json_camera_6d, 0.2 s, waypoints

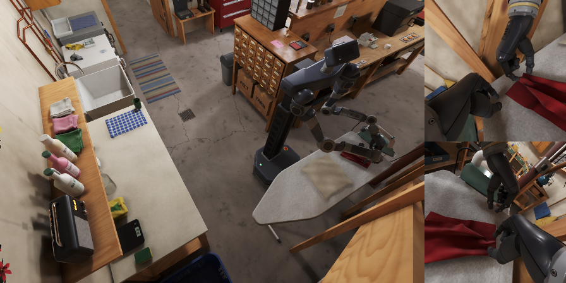R 1129 144 1535, 5 55 83, 89 -40 21, 13, tips 15 27 124, 15 66 125, 6 44 75, -10 40 66, -21 39 59. L 1195 72 1570, 5 77 63, -40 -57 72, 0, tips 15 -35 124, 16 -58 126, 6 -44 74, -10 -40 66, -21 -39 60. Base. Camera 1467, -4 -56 -83
{"right": {"position": [1.129, 0.144, 1.535], "rotation": [-0.451, -0.732, 0.511, 0.891, -0.403, 0.210], "gripper": 0.013, "thumb": [0.015, 0.027, 0.124], "index": [0.015, 0.066, 0.125], "middle": [0.006, 0.044, 0.075], "ring": [-0.010, 0.040, 0.066], "little": [-0.021, 0.039, 0.059]}, "left": {"position": [1.195, 0.072, 1.570], "rotation": [-0.914, 0.289, -0.284, -0.403, -0.566, 0.719], "gripper": 0.000, "thumb": [0.015, -0.035, 0.124], "index": [0.016, -0.058, 0.126], "middle": [0.006, -0.044, 0.074], "ring": [-0.010, -0.040, 0.066], "little": [-0.021, -0.039, 0.060]}, "base": [0.000, 0.000, 0.000]}

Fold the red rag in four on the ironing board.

{"right": {"position": [1.134, 0.145, 1.537], "rotation": [-0.469, -0.726, 0.503, 0.883, -0.406, 0.237], "gripper": 0.014, "thumb": [0.015, 0.026, 0.124], "index": [0.015, 0.067, 0.125], "middle": [0.006, 0.043, 0.075], "ring": [-0.010, 0.040, 0.066], "little": [-0.021, 0.039, 0.059]}, "left": {"position": [1.195, 0.070, 1.571], "rotation": [-0.915, 0.294, -0.276, -0.399, -0.559, 0.727], "gripper": 0.001, "thumb": [0.015, -0.036, 0.125], "index": [0.016, -0.058, 0.126], "middle": [0.006, -0.044, 0.074], "ring": [-0.010, -0.040, 0.066], "little": [-0.021, -0.039, 0.060]}, "base": [0.000, 0.000, 0.000]}
